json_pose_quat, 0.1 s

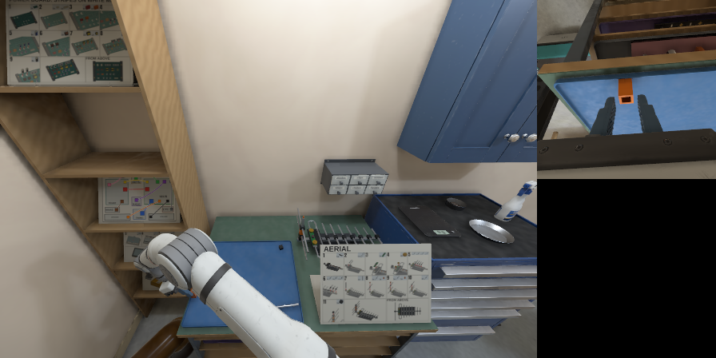R 424 460 855, 0 -47 -88, 100 0 0, 30. Base. Camera 14 149 1619, 86 -2 -51, -2 -100 0
{"arm": {"position": [0.424, 0.460, 0.855], "rotation": [0.170, 0.684, 0.688, -0.172], "gripper": 0.030}, "base": [0.000, 0.000, 0.000]}

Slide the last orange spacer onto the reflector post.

{"arm": {"position": [0.424, 0.460, 0.844], "rotation": [0.170, 0.684, 0.688, -0.171]}}
